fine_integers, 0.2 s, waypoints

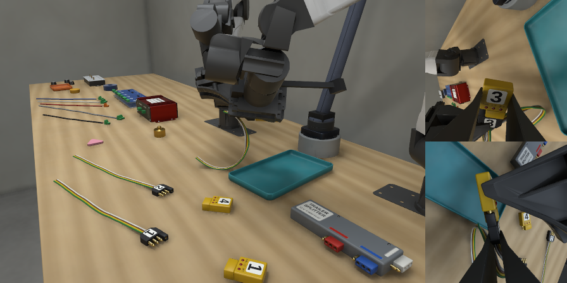R 215 -28 139, 20 58 -79, 55 60 58, 9. L 185 20 136, -43 -70 -56, 42 39 -82, 31. Camera 634 476 305, -52 -78 -35, -83 56 -2
21547,-2835,13884,9655,28071,10261,924,18452,1997,13579,-9084,-24654,13598,3099

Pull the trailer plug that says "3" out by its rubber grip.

21837,-3340,14013,10099,28143,10366,406,17987,2295,12552,-9170,-24724,13205,2610
